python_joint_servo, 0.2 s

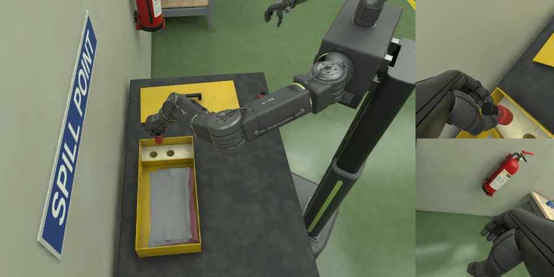R joints 101 90 -122 124 44 -50 62, 438 -379 223, 0 0 -100, 99 -15 0, 45, tips 12 10 105, 18 68 105, 3 68 106, -10 68 102, -23 70 91. L joints 80 62 -108 92 43 -48 78, 564 379 155, -1 -1 -100, -92 -39 1, 16, tips 13 -23 104, 20 -52 105, 5 -51 105, -8 -35 48, -18 -34 44. Torso joints 894. Base. Camera 18 960 1152, 30 -52 -80, -87 -50 1
right.servo_j([1.766, 1.565, -2.137, 2.165, 0.764, -0.870, 1.086])
right.gripper.move(0.045)
right.move_thumb(0.012, 0.010, 0.105)
right.move_index(0.018, 0.068, 0.105)
right.move_middle(0.003, 0.068, 0.106)
right.move_ring(-0.010, 0.068, 0.102)
right.move_little(-0.023, 0.070, 0.091)
left.servo_j([1.394, 1.082, -1.880, 1.604, 0.758, -0.844, 1.365])
left.gripper.move(0.016)
left.move_thumb(0.013, -0.023, 0.104)
left.move_index(0.020, -0.052, 0.105)
left.move_middle(0.005, -0.051, 0.105)
left.move_ring(-0.008, -0.035, 0.048)
left.move_little(-0.018, -0.034, 0.044)
torso.move(0.894)
base.move(0.000, 0.000, 0.000)

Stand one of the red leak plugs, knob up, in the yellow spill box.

right.servo_j([1.764, 1.564, -2.139, 2.164, 0.761, -0.867, 1.088])
right.gripper.move(0.044)
right.move_ring(-0.011, 0.068, 0.102)
left.servo_j([1.343, 1.018, -1.900, 1.434, 0.758, -0.761, 1.397])
left.gripper.move(0.001)
left.move_thumb(0.013, -0.030, 0.103)
left.move_index(0.020, -0.048, 0.104)
left.move_middle(0.005, -0.047, 0.104)
left.move_ring(-0.008, -0.035, 0.049)
torso.move(0.895)
